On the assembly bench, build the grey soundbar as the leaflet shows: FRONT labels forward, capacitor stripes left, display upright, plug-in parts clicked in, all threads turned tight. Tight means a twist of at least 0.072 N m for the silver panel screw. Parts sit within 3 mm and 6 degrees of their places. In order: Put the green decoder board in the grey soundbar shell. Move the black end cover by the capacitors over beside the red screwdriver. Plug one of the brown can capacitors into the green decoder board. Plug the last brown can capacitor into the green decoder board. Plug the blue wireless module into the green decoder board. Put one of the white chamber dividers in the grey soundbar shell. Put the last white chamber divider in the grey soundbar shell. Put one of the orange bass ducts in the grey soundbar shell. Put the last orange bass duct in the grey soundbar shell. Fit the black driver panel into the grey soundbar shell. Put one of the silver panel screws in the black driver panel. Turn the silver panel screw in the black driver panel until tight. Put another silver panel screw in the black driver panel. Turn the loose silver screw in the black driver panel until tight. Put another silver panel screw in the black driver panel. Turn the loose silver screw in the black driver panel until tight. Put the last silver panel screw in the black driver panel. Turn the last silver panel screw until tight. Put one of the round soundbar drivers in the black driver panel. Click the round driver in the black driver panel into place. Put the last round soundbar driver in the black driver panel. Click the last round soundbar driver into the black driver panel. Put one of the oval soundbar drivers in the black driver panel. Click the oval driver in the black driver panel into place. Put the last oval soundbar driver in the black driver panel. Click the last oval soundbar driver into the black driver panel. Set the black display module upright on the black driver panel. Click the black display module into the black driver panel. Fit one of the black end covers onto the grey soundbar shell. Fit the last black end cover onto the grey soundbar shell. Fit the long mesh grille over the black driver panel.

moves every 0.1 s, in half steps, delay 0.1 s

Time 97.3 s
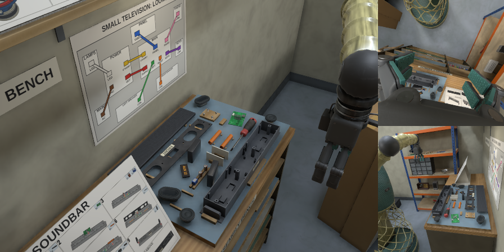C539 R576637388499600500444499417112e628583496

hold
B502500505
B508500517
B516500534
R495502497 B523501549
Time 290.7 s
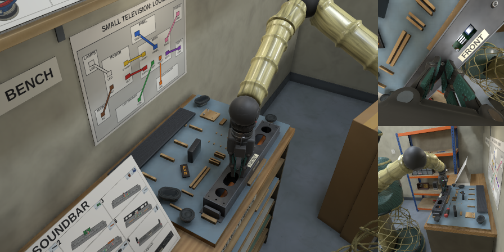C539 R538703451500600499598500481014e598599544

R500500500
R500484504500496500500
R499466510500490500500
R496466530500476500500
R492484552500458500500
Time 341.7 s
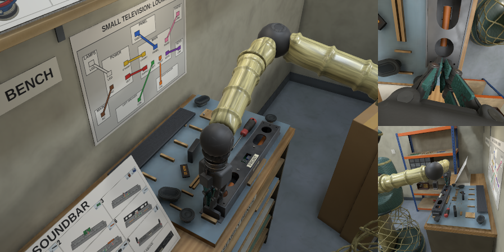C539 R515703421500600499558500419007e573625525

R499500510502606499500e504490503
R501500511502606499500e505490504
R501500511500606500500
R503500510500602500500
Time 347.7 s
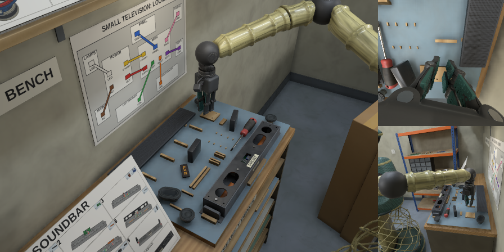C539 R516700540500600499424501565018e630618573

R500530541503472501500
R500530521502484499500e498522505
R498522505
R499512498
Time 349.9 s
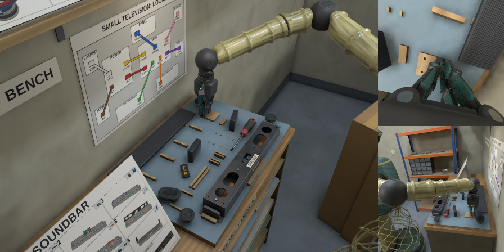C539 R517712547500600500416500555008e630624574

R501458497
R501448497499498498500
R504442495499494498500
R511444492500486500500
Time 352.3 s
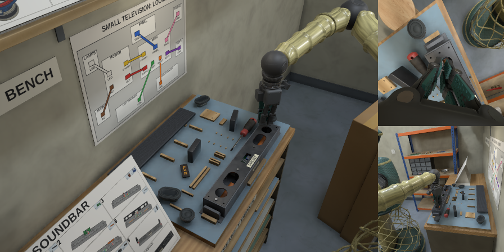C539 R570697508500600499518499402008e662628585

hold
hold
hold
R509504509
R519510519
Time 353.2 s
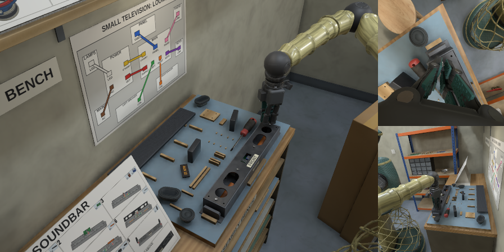C539 R574700512500600499517499402008e668631586

hold
R500502500501500502500
hold
hold
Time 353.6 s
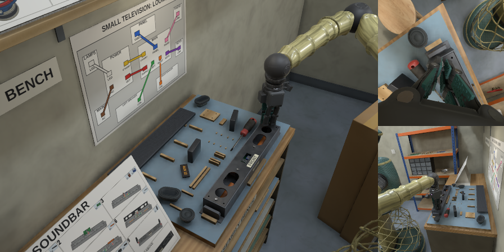C539 R574701512500600500517500402008e668632586

R499502498
R499504498
R499504498
hold
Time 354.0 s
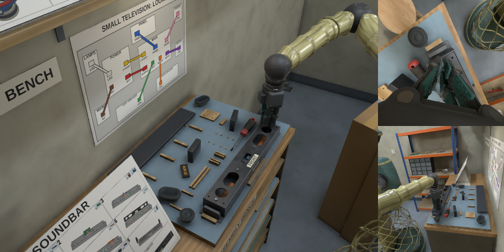C539 R574702512500600500517500402008e668632586

hold
hold
R500504500
R499510498
R499508498
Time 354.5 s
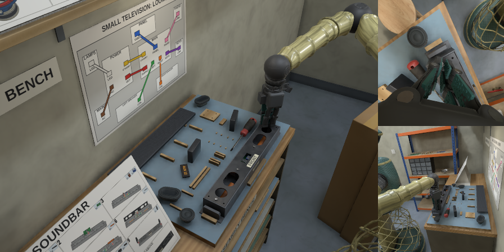C539 R574703512500600500517500402008e668632586

hold
hold
R499502503500544500500
R500502509500588500500e511510503
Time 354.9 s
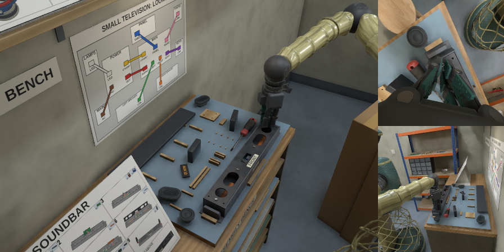C539 R574703512500600500506500400008e668632586

R503502510500606500500e510512501
R505502509500608500500e513508502
R507502508500608500500e512502501
R508502507502608499500e510506501
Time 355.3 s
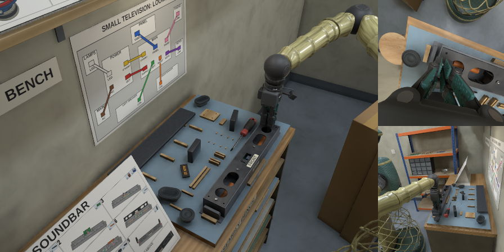C539 R575703514499600499433499426008e670633586

R510502506501604497500
R509502504499602498500
R511502503500604500500
R512500501502604499500
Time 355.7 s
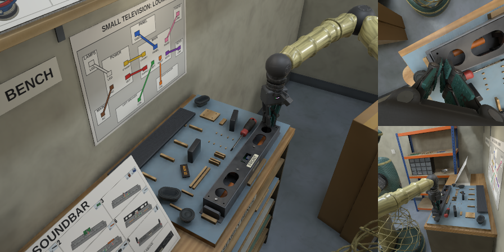C539 R577703515499600499400499495008e673634587

R511500499501602497500
R511500494501600497500
R511500494502600499500
R508500493500600500500
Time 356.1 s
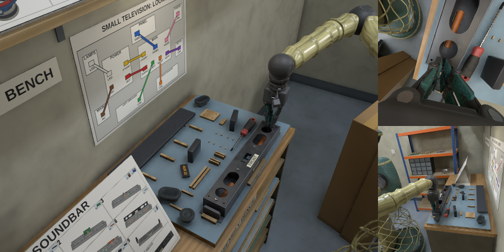C539 R579703514500600500424500565008e674634587

R507502492500602500500e500506500
R506502490499602498500
R503500489499602498500
R501500488500602500500
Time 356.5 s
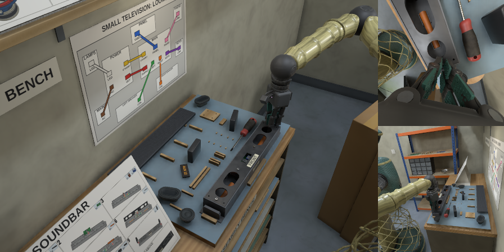C539 R580703513499600499489501599008e674634587

R499500489502602499500
R496500488499602498500
R494500489499602498500
R494502489500600500500e488500499
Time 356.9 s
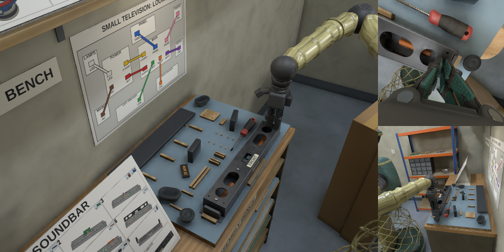C539 R579703511500600500561500579008e672632586

R493502490500600500500
R492500493500602500500
R491500496500602500500
R489500497500602500500
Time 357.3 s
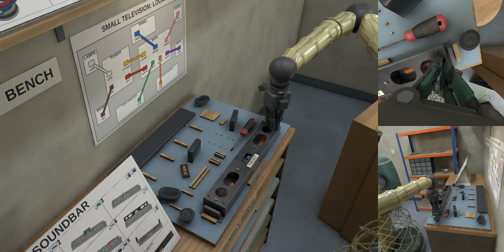C539 R577703509500600500599500516008e669631586

R488500499500604500500
R489500501500602500500
R493500499500570500500e496502500
R497500499500528500500
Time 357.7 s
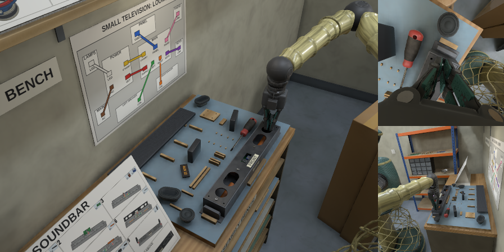C539 R576703510500600500587500450008e667630586

hold
hold
R500500500500500500510
R500500500500500500507
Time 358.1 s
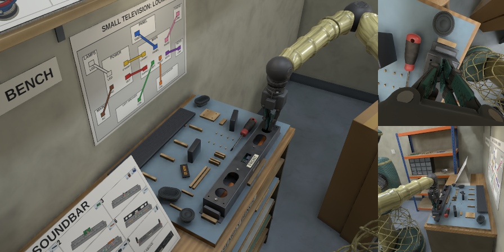C539 R575703510500600499586500448008e668630586

hold
hold
R501500497500484500500
R505500497500446500500
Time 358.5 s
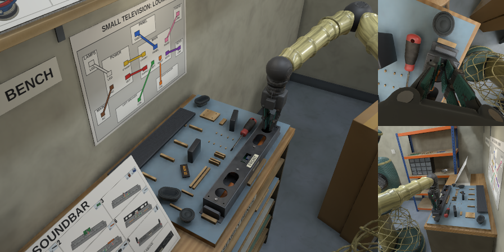C539 R576703510500600499588500452015e668630586

R509500495500412500500
R510500497500400500500
R511500499500398500500
R510500501500398500500
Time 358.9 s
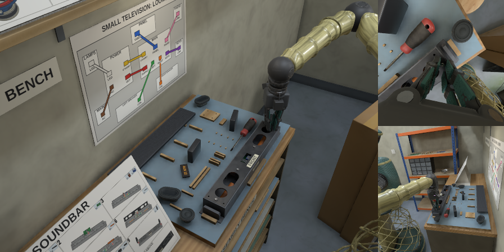C539 R578703509500600500598500520015e669631586

R509500504498396501500e515514503
R509500504498398501500e515518503
R507500505500398500500
R506500506500398500500
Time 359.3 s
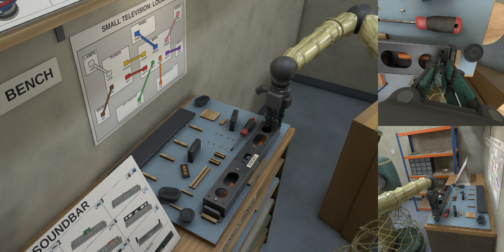C539 R579703511500600500557500582015e672633586

R502498508500400500500
R500500509500400500500
R500500509500402500500
R499500510500402500500
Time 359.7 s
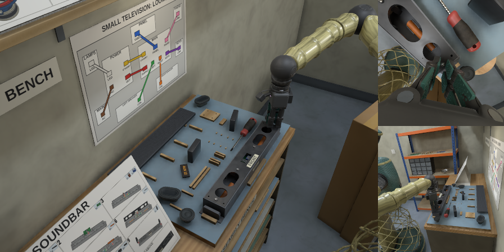C539 R580703513500600500477500597015e674634587

R498500508498400501500
R495500507498400501500
R492500507500398500500e496506500
R491500505500396500500
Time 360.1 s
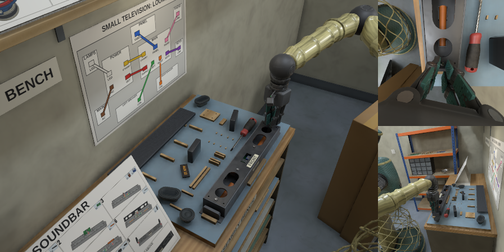C539 R579703515500600499422500563015e674635587

R490500503501398502500
R491500500501398502500
R490500499500398500500
R489498497500398500500
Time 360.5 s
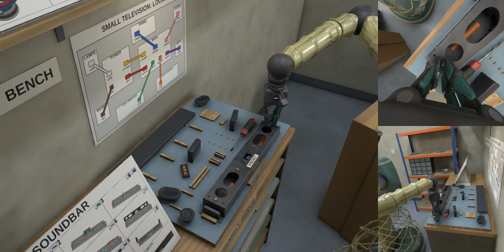C539 R577703515500600500400500492015e673634587

R491500496500396500500
R492500493500396500500
R491500491500396500500e489502501
R493500490498394501500
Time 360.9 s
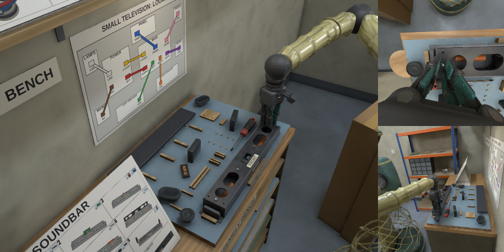C539 R575703514500600500434500425015e670633586

R495500491498392501500
R498500488500392500500
R500500487500392500500
R501500488500392500500
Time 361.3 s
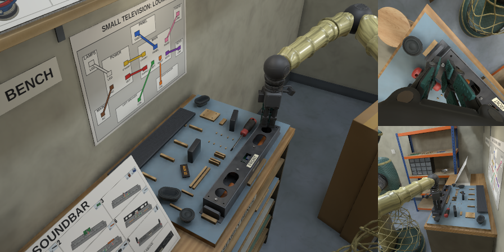C539 R574703512500600500509500400015e668632586

R501500490500418500485
R502500495500458500500
hold
R499500498
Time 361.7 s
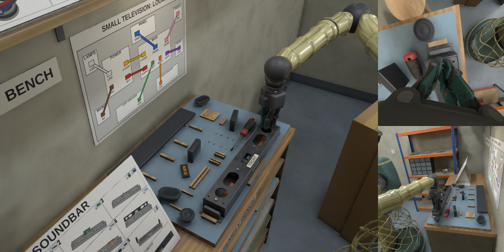C539 R574703511500600500546500411008e667632586

R498500501500526500500
R498500505500568500500
R498500508500596500500e508508502
R500500509500606500500
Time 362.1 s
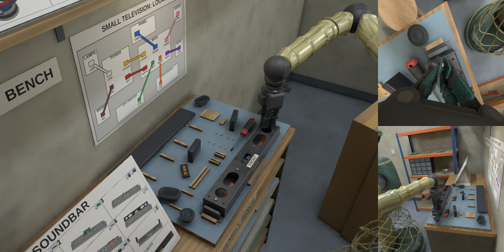C539 R574703512500600499495499400008e668632586

R501500511500608500500
R503500510502606499500
R505500509502606499500
R508500507502606499500
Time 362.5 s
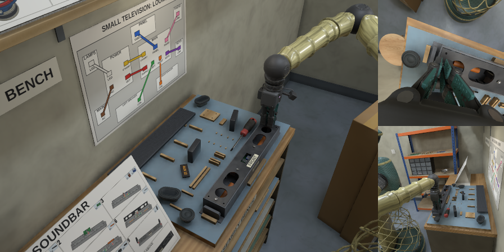C539 R575703514500600499425499434008e670633586

R510500506502604499500e510510501
R511500503502602499500
R510500501500602500500
R511500499500602500500
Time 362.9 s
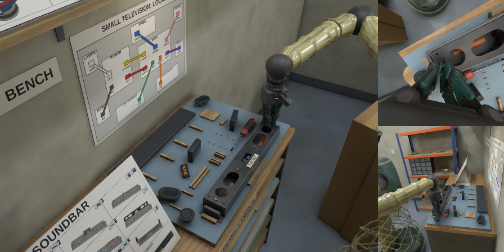C539 R577703515499600499400499505008e673634587

R510500497499602498500
R512500496499602498500
R511500494501602497500
R508500493502604499500
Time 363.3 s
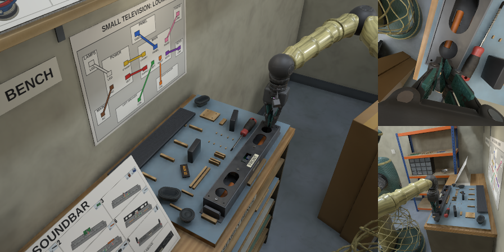C539 R579703514500600499425500566008e674634587

R506500490500602500500e500504500
R503500489499598498500e496504500
R503500489499598498500
R501500488500598500500
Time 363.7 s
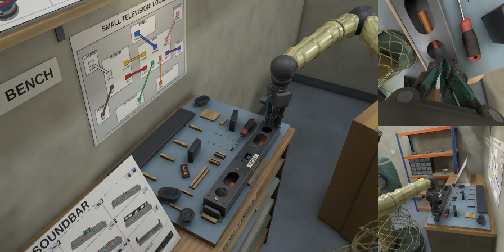C539 R580703513500600500489500599007e674634587

R499500489500598500500
R496500488499600498500
R494500489499604498500
R493500490500602500500
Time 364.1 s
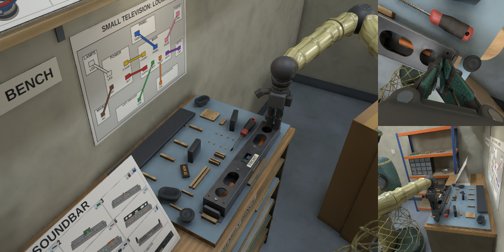C539 R579703511500600500560500580008e672632586

R493500492500602500500e487500498
R492500493499604498500
R491500496500604500500
R489500497500604500500
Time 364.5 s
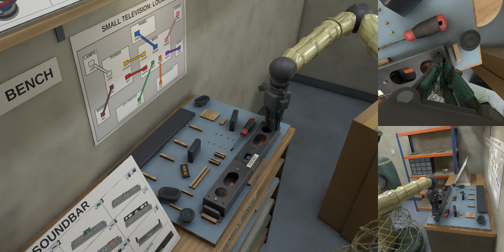C539 R578703509499600500599501516008e669631586

R488500499499602498500
R489500501500602500500
R494500501500572500500
R497500499500532500500
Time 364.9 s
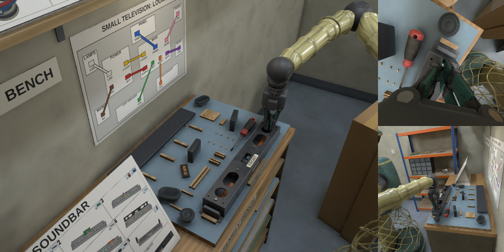C539 R576703510500600500586500449008e667629586

hold
hold
R499500498500500500510
R499500498500500500507
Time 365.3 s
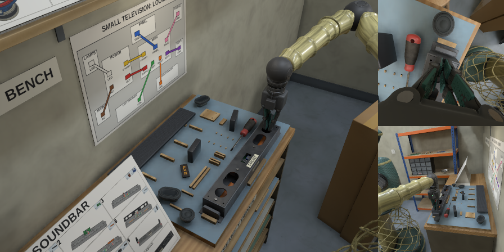C539 R576703510500600500585500448013e667629585

hold
hold
R500500500500498500500
R504500498500470500500e504510503
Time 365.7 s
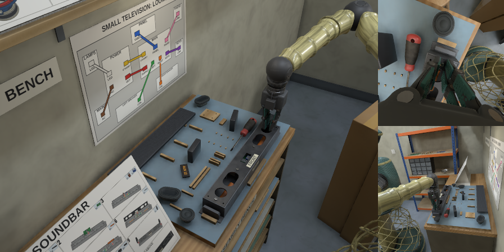C539 R575703510500600500586500448015e667629585

R507500496500428500500
R510498497500404500500
R511498499498398501500
R511500499500398500500
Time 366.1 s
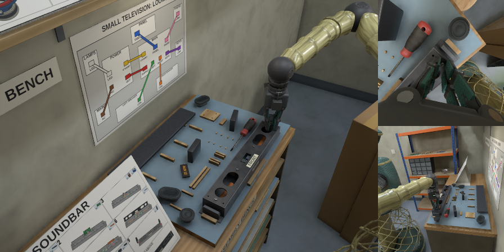C539 R577703509499600500598501518015e669631586

R510500501500398500500
R509500504500398500500
R507500505500398500500e514516504
R506500506500398500500
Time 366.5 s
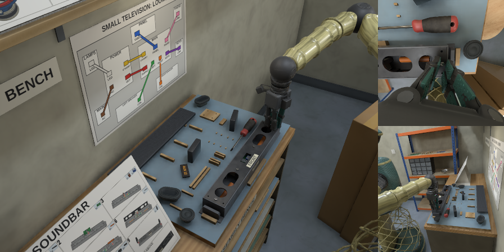C539 R579703510500600500558500581015e671633586

R505500509500398500500
R503500510500400500500
R500500509500402500500
R498500508500402500500
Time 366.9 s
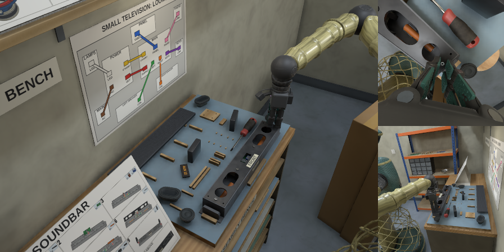C539 R580703512500600500497500600015e674634587

R498500508500402500500
R497500506500400500500
R494498506500398500500
R491498505500396500500
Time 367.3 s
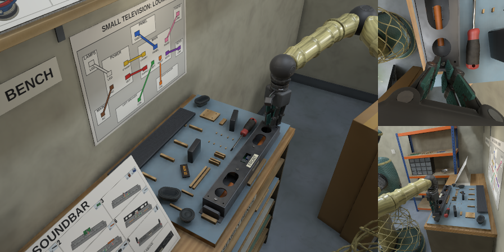C539 R579703514500600500424500565015e674634587

R491500505500396500500e496504500
R490500503500398500500e494506501
R489500501498398501500
R490500499498398501500
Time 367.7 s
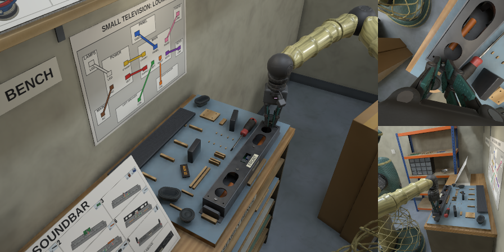C539 R577703515500600499400500503015e673635587

R491498496500398500500
R490500494501398502500
R492500493501396502500
R493500492500394500500
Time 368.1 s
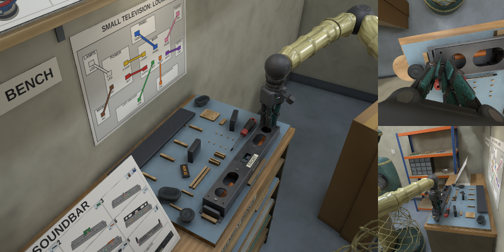C539 R575703514500600500426499433015e671633586

R494500489500394500500
R494500489500392500500e488500499
R499500489500392500500e494504501
R501500488498394501500
